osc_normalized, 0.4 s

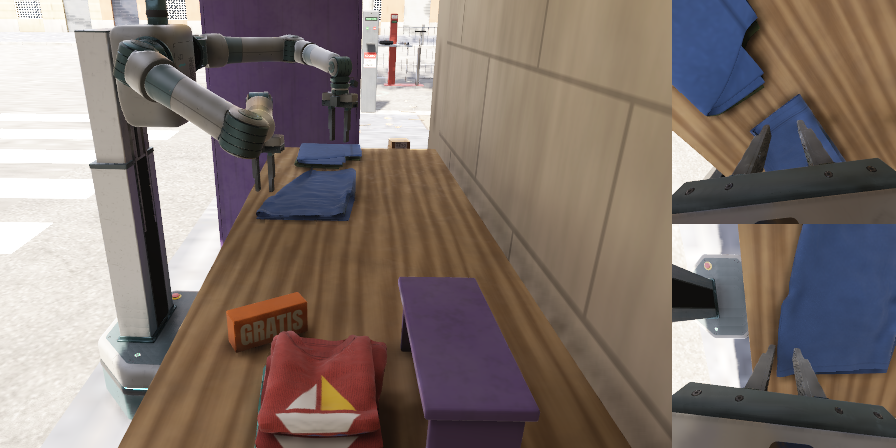R 389 -138 76, 2 0 -100, 99 -14 2, 33. L 606 249 148, 0 -4 -100, 88 -47 1, 49. Base. Camera 683 -1667 593, -4 92 -38, 100 5 1

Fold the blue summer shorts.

[0.103, 0.332, 0.173, -0.009, -0.037, -0.376, 0.42, 0.125, 0.012, -0.048, -0.023, -0.013, -0.338, 0.23, 0.000, 0.000, 0.000]
